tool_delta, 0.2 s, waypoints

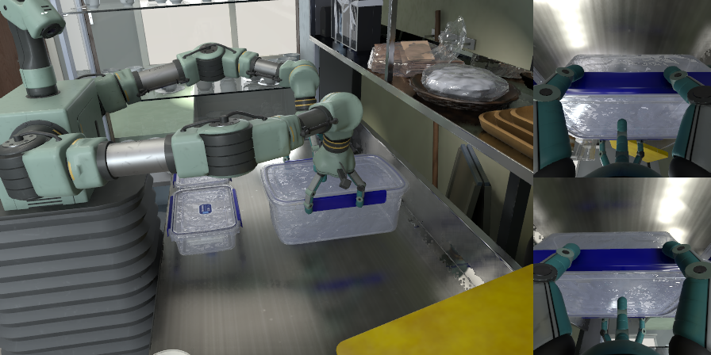R 125 513 965, -5 96 27, -92 -14 35, 122, tips 0 -72 146, 63 32 146, -56 32 147. L 96 513 1154, 5 96 -28, 78 14 62, 119, tips 0 71 146, 61 -31 147, -55 -32 148. Base. Camera 645, -2 43 90, 100 5 0

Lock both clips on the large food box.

R469529500499499499487t500504501i496501501m498501500 L526506482501499501499t500496502i498497500m497498499 B500500500
